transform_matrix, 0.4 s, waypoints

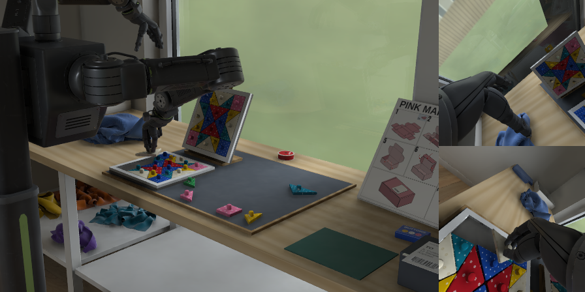R 420 78 72, 0 0 -100, 15 99 0, 6, tips 13 30 104, 20 47 106, 5 48 106, -8 35 48, -18 34 44. L 529 210 364, 0 0 -100, -100 0 0, 81, tips 13 10 103, 18 -89 104, 3 -90 105, -11 -90 102, -24 -88 86. Base. Camera -681 -1322 624, 68 68 -29, 71 -71 0
right matrix: -0.989 0.151 0.002 0.420 0.151 0.989 -0.001 0.078 -0.002 -0.001 -1.000 0.072; gripper: 0.006; thumb: 0.013 0.030 0.104; index: 0.020 0.047 0.106; middle: 0.005 0.048 0.106; ring: -0.008 0.035 0.048; little: -0.018 0.034 0.044
left matrix: 0.000 -1.000 -0.002 0.529 -1.000 0.000 -0.001 0.210 0.001 0.002 -1.000 0.364; gripper: 0.081; thumb: 0.013 0.010 0.103; index: 0.018 -0.089 0.104; middle: 0.003 -0.090 0.105; ring: -0.011 -0.090 0.102; little: -0.024 -0.088 0.086
base: 0.000 0.000 0.000

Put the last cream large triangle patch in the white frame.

right matrix: -1.000 0.028 0.004 0.414 0.028 1.000 0.006 0.102 -0.004 0.006 -1.000 0.067; gripper: 0.000; thumb: 0.014 0.038 0.102; index: 0.019 0.043 0.105; middle: 0.005 0.044 0.104; ring: -0.008 0.035 0.049
left matrix: 0.000 -1.000 -0.001 0.529 -1.000 0.000 0.000 0.210 0.000 0.001 -1.000 0.364
